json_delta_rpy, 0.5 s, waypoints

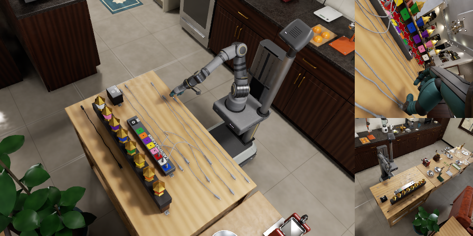R 454 -191 106, 9 -34 -94, 97 -18 15, 15, tips 14 21 91, 14 58 92, 5 37 63. Base. Camera 1178 745 1444, -38 -47 -80, -82 57 5

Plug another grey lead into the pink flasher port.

{"arm": {"position": {"x": -31.1, "y": -27.1, "z": -30.0}, "rotation": {"roll": -17.1, "pitch": 12.2, "yaw": 5.3}, "grip": 0.19, "thumb": {"thumb_x": 0.4, "thumb_y": 0.2, "thumb_z": 0.5}, "index": {"index_x": -0.1, "index_y": -0.2, "index_z": 0.0}, "middle": {"middle_x": 0.0, "middle_y": 0.1, "middle_z": 0.0}}}
